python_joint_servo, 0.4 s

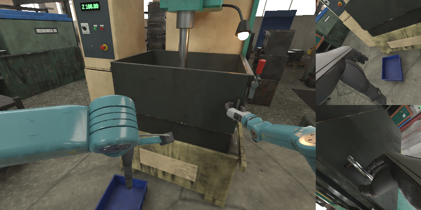R joints 89 56 -120 37 -81 -33 107, 696 -688 931, 63 -77 5, 77 63 0, 33, tips 15 23 124, 21 71 126, 4 71 125. L joints 113 4 -89 102 -116 94 -84, 487 -59 985, 0 0 -100, -100 0 0, 96, tips 15 12 123, 21 -106 124, 4 -106 125. Torso joints 220. Head -22 27. Camera 190 -34 1304, 83 -33 -45, -37 -93 0
right.servo_j([1.546, 0.971, -2.088, 0.640, -1.408, -0.582, 1.859])
right.gripper.move(0.033)
right.move_thumb(0.015, 0.023, 0.124)
right.move_index(0.021, 0.071, 0.126)
right.move_middle(0.004, 0.071, 0.125)
left.servo_j([1.967, 0.079, -1.550, 1.780, -2.022, 1.648, -1.462])
left.gripper.move(0.096)
left.move_thumb(0.015, 0.012, 0.123)
left.move_index(0.021, -0.106, 0.124)
left.move_middle(0.004, -0.106, 0.125)
torso.move(0.220)
head.move(-0.384, 0.470)

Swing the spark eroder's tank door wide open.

right.servo_j([1.547, 0.972, -2.087, 0.642, -1.406, -0.582, 1.857])
right.gripper.move(0.020)
right.move_thumb(0.015, 0.029, 0.124)
right.move_index(0.021, 0.061, 0.126)
right.move_middle(0.004, 0.063, 0.125)
